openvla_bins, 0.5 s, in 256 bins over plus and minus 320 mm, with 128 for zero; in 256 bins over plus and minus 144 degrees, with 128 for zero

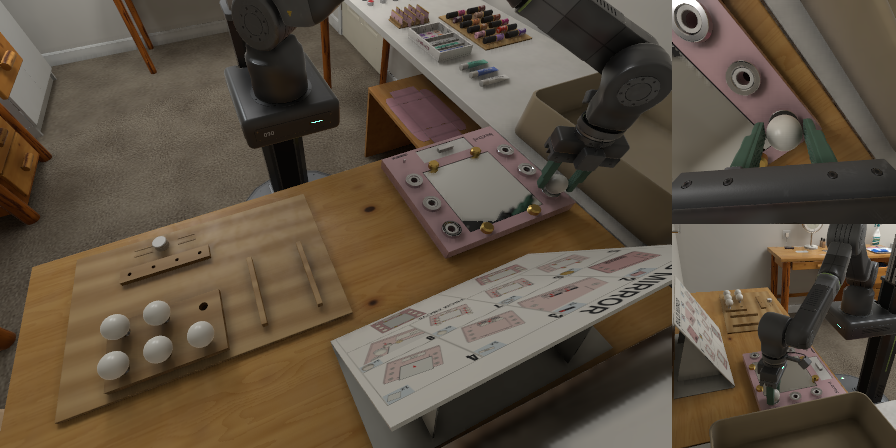R 457 -85 657, 3 59 81, 98 15 -15, 44. Base. Camera 553, -3 -59 -81

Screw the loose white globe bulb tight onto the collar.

128 128 128 128 124 122 77 128 128 128
